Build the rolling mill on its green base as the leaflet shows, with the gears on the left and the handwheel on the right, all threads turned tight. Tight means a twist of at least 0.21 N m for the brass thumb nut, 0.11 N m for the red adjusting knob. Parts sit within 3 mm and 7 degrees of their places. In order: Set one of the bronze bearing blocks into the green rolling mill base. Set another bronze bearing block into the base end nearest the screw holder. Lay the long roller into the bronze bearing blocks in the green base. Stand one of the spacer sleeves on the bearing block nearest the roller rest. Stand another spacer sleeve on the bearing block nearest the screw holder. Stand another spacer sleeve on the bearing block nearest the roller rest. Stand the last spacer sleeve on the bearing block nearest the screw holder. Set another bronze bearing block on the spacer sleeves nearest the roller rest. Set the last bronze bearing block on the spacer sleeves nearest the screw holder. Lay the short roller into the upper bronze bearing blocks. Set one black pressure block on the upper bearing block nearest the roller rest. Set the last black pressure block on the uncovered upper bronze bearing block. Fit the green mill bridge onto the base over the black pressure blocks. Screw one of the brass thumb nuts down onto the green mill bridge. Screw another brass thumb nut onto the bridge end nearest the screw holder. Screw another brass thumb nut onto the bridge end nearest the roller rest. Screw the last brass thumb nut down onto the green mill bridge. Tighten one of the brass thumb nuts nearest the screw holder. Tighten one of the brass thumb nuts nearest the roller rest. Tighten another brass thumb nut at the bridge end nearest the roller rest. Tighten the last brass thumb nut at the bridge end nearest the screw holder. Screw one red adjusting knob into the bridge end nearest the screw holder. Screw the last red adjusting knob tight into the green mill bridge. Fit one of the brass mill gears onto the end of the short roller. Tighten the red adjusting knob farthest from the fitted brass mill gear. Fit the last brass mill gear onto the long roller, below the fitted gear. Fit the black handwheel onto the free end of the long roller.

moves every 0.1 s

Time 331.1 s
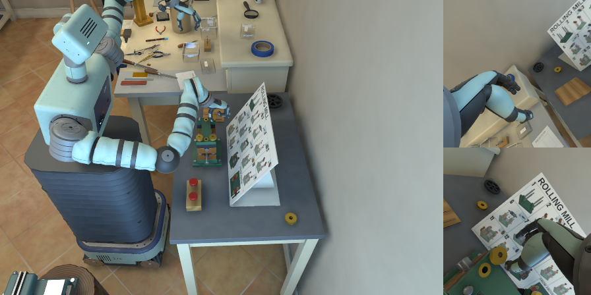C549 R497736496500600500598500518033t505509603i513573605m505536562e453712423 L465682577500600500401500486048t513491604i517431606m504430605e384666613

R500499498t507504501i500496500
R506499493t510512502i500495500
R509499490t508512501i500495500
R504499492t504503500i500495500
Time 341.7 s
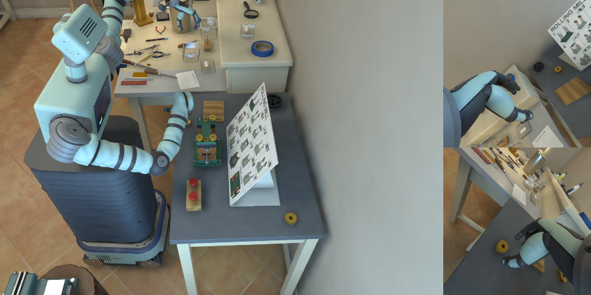C549 R461766529500600499513501599028t513511605i513567605m505536562e441735437 L465682578500600500401500486048t513491604i517431606m504430605e384666613

R497506500501499500500
hold
R499499498
hold
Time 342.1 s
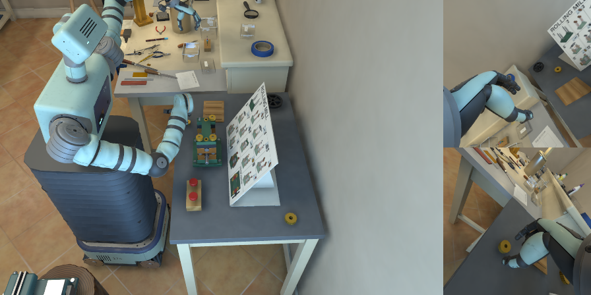C549 R461767528500600499512501599028t513511605i513567605m505536562e440736436 L465682578500600500401500486048t513491604i517431606m504430605e384666613

hold
R498508502
R496516503501499499500
R497513502
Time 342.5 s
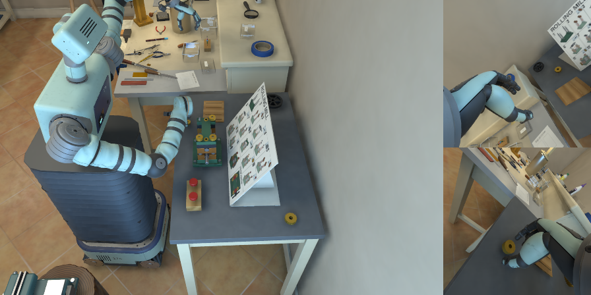C549 R460771529500600500512500599028t513511605i513567605m505536562e438738437 L465682578500600500401500486048t513491604i517431606m504430605e384666613

R498508500500500500500
hold
R499500499
hold
hold
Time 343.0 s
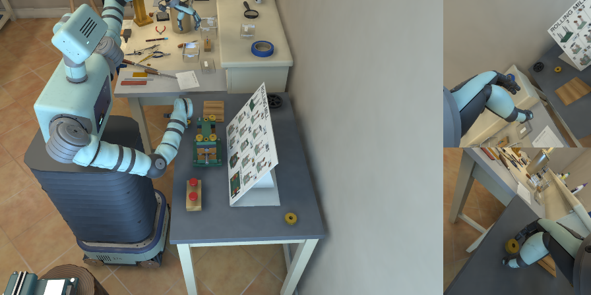C549 R460774530500600500512500599028t513511605i513567605m505536562e438739437 L465682578500600500401500486048t513491604i517431606m504430605e384666613

Rt500504500i500497500
Rt500506500i500495500
hold
Rt500505500i500495500
Rt500505500i500495500
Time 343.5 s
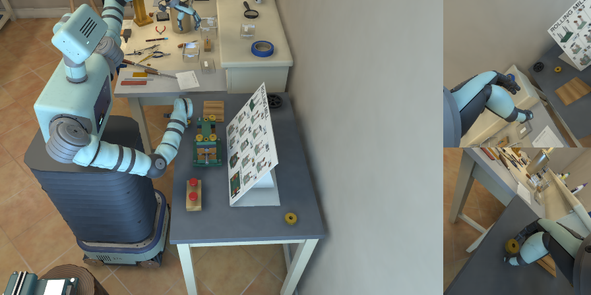C549 R460774530500600500512500599020t513517605i513562605m505536562e438739437 L465682578500600500401500486048t513491604i517431606m504430605e384666613

Rt500505500i500495500
Rt500505500i500495500
Rt500506500i500495500
Rt500503499i500498499
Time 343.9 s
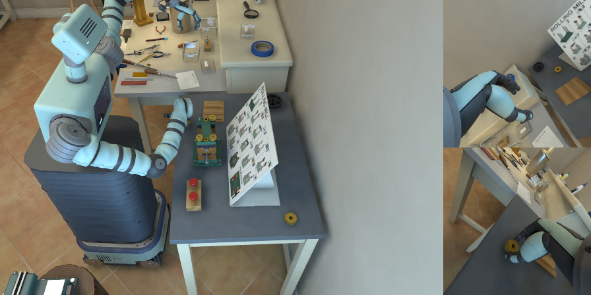C549 R460774530500600500512500599013t513521605i513558606m505536562e438739437 L465682578500600500401500486048t513491604i517431606m504430605e384666613

Rt500508498i501493498m500500499
Rt501512496i502488497m500500497
Rt501514496i502487497
Ri501486496m500500497
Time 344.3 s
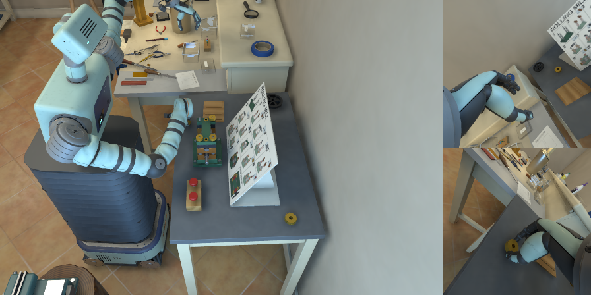C549 R460774530500600500512500599012t513523604i513558605m505536560e438739437 L465682578500600500401500486048t513491604i517431606m504430605e384666613

Ri501486496m500500497
hold
Rm500500497
hold
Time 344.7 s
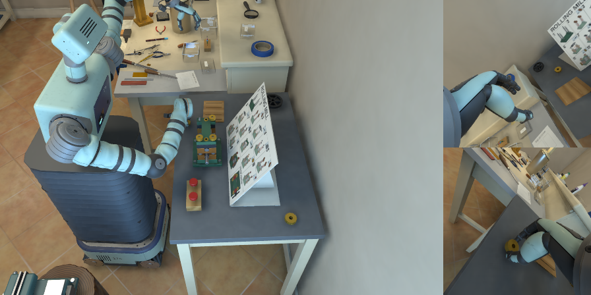C549 R460774530500600500512500599011t513523604i512557605m506536556e438739437 L465682578500600500401500486048t513491604i517431606m504430605e384666613

R499496499
R500484498500498499500m500501498
R501471495499496499500
R505459486497490498500
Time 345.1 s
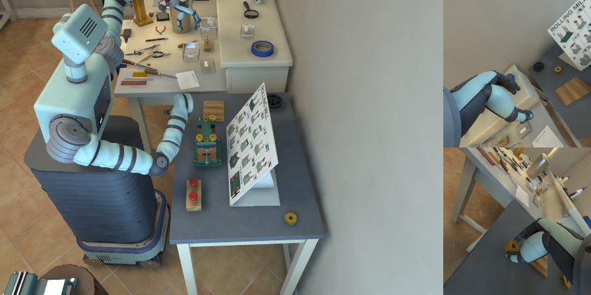C549 R461765528502600498507502600012t513523604i512557605m506537554e440736437 L465682578500600500401500486048t513491604i517431606m504430605e384666613

R510449476496484496500
R511444472497486497500
R512443470498491499500
R516446467499492501500e515470481
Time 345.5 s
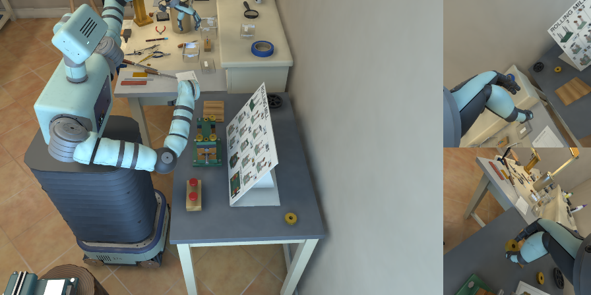C549 R466745517506600495490505599012t513523604i512557605m506537553e449721429 L465682578500600500401500486048t513491604i517431606m504430605e384666613

R519451464501490502500
R521463463502488503500
R520476465502487504500
R516492473501489503500
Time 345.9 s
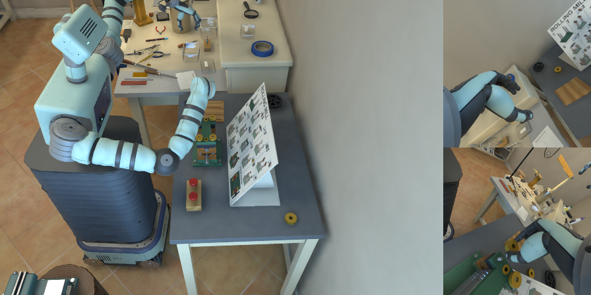C549 R475729502502600499473502596012t513523604i512557605m506537553e453712421 L465682578500600500401500486048t513491604i517431606m504430605e384666613

R511504483501492502500
R505506491
R500504497
R499502499
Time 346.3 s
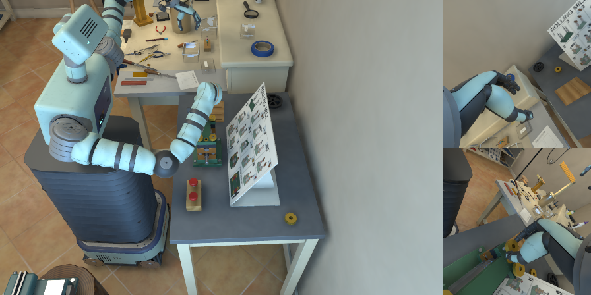C549 R478731498501600500466500594012t513523604i512557605m506537553e453713419 L465682578500600500401500486048t513491604i517431606m504430605e384666613

hold
hold
R499499499
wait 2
R498498499500499500500
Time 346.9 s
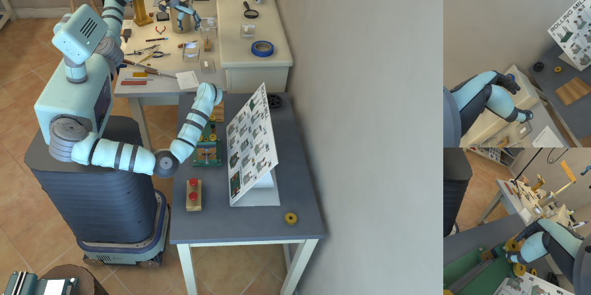C549 R478732498501600500466501594012t513523604i512557605m506537553e453714419 L465682578500600500401500486048t513491604i517431606m504430605e384666613

hold
R499498499500500500500
R499499499
R498501499
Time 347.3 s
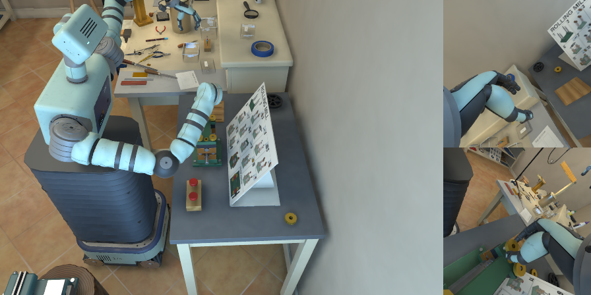C549 R478732498500600499465501594012t513523604i512557605m506537553e453713419 L465682578500600500401500486048t513491604i517431606m504430605e384666613

R497502500
R497503500
R498503499
R499502499
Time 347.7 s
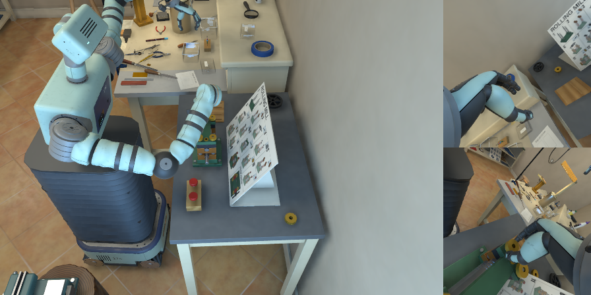C549 R477734498501600499465501594012t513523604i512557605m506537553e452715419 L465682578500600500401500486048t513491604i517431606m504430605e384666613

R499503499
R499503499
R499501499
R499500498
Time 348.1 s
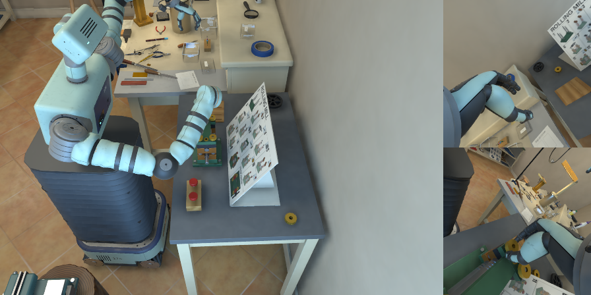C549 R477735498500600499465501594012t513523604i512557605m506537553e452716419 L465682578500600500401500486048t513491604i517431606m504430605e384666613

Rt500512496m500501499
hold
hold
R499498498500522500500e496507490
R499498498500543500500t500511498i502487497
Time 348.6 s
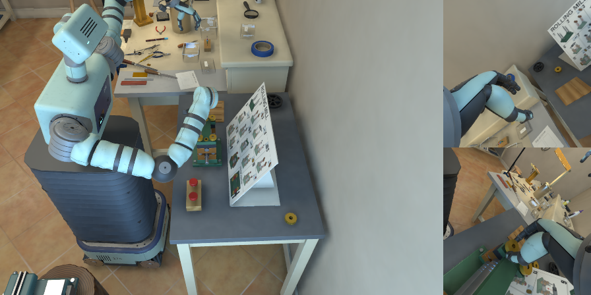C549 R477735498500600499488501599012t512523604i512558605m505538552e451717417 L465682578500600500401500486048t513491604i517431606m504430605e384666613

R499499497500549500500
R499499498500550500500t501510498i502488497e498501486
R499499499500550500500
R499498499501547499500
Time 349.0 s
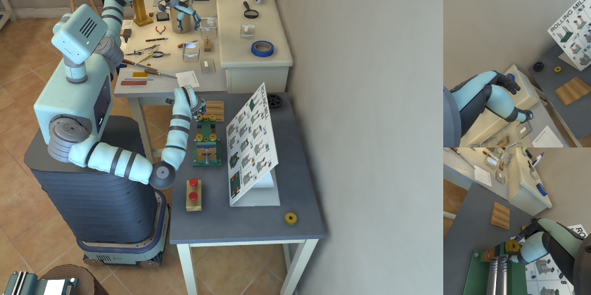C549 R477735498499600499559501581012t511523604i513558605m505538552e450717411 L465682578500600500401500486048t513491604i517431606m504430605e384666613

R499498498501529499500
hold
hold
R500498499500500500500
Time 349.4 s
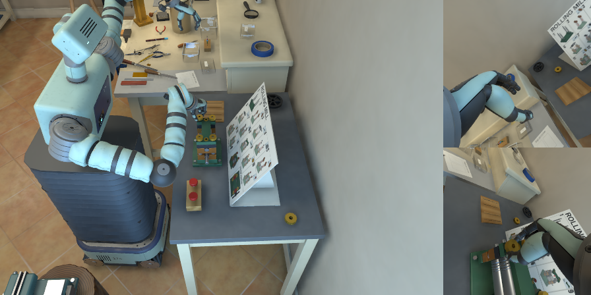C549 R477735498500600500571500570013t512523605i513558605m505538552e451715411 L465682578500600500401500486048t513491604i517431606m504430605e384666613

hold
R499499500t501508498i500492498e499504504
R499500509t500503499i500497499
R501500519t500501500i500501500
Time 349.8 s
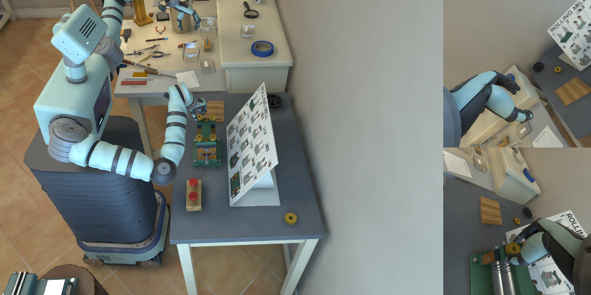C549 R477735500500600500572500570018t509516605i513554604m505538552e451715413 L465682577500600501401500486048t513491604i517431606m504430605e384666613

R507500521t502502500i500504501
R514500517t502507499i500505501
R519500508500500499500t498509499i500504500
R520499499t494504499i500506500m500499501
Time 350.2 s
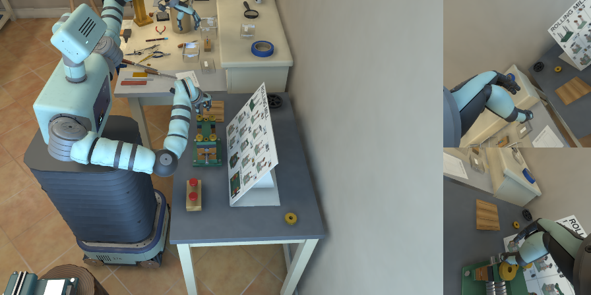C549 R483736507500600499572501570020t518517605i513560605m505538552e452714420 L465682578500600500401500486048t513491604i517431606m504430605e384666613

R515499490t492494499i500511500m500499505
R506498485t494486499i500512500m500498506
R497498486t497485499i500508500m500499506
R489498489t499486499m500500505
